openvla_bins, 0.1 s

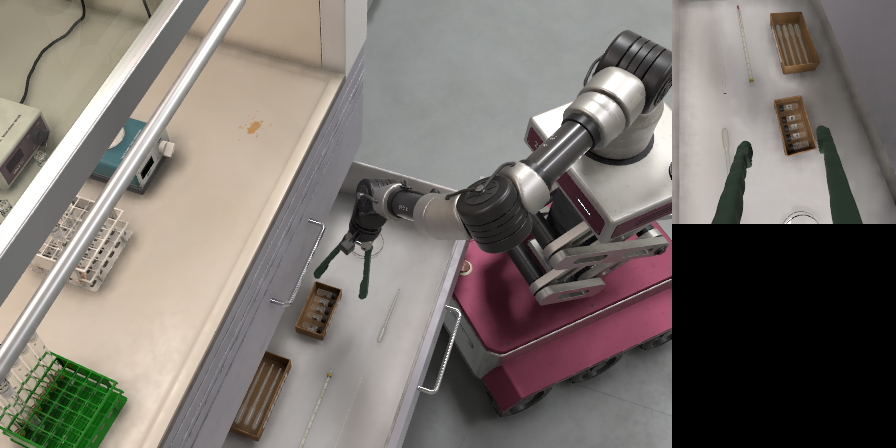R 11 134 1773, -29 74 60, -91 -41 6, 95. Camera 1673, -1 -55 -84

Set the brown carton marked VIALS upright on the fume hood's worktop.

124 129 134 128 128 128 252
